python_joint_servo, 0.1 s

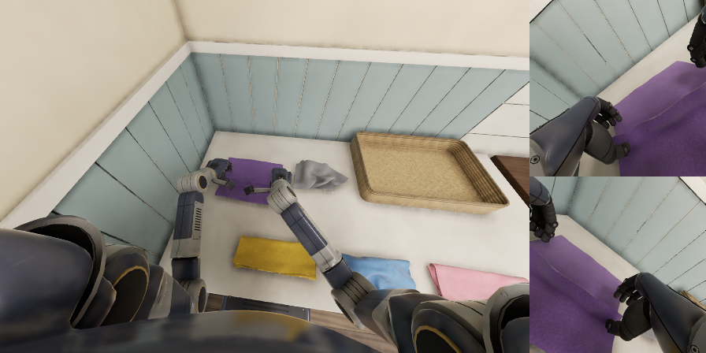R joints -9 14 -34 90 -27 -62 48, 504 23 41, 24 5 -97, 97 4 25, 40, tips 15 19 124, 21 75 125, 4 74 125, -13 75 122, -27 77 110. L joints 2 2 9 100 16 -53 -18, 517 232 41, 24 -5 -97, -97 6 -24, 40, tips 15 -19 124, 21 -74 126, 4 -74 125, -13 -75 122, -28 -77 109. Torso joints 611. Base. Head 8 55. Camera 104 11 662, 57 8 -82, 14 -99 0
right.servo_j([-0.162, 0.243, -0.600, 1.567, -0.464, -1.085, 0.838])
right.gripper.move(0.040)
right.move_thumb(0.015, 0.019, 0.124)
right.move_index(0.021, 0.075, 0.125)
right.move_middle(0.004, 0.074, 0.125)
right.move_ring(-0.013, 0.075, 0.122)
right.move_little(-0.027, 0.077, 0.110)
left.servo_j([0.035, 0.043, 0.163, 1.742, 0.283, -0.932, -0.319])
left.gripper.move(0.040)
left.move_thumb(0.015, -0.019, 0.124)
left.move_index(0.021, -0.074, 0.126)
left.move_middle(0.004, -0.074, 0.125)
left.move_ring(-0.013, -0.075, 0.122)
left.move_little(-0.028, -0.077, 0.109)
torso.move(0.611)
base.move(0.000, 0.000, 0.000)
head.move(0.139, 0.958)

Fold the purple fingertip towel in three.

right.servo_j([-0.159, 0.286, -0.591, 1.520, -0.442, -1.064, 0.832])
left.servo_j([0.032, 0.097, 0.159, 1.690, 0.268, -0.928, -0.314])
head.move(0.139, 0.957)
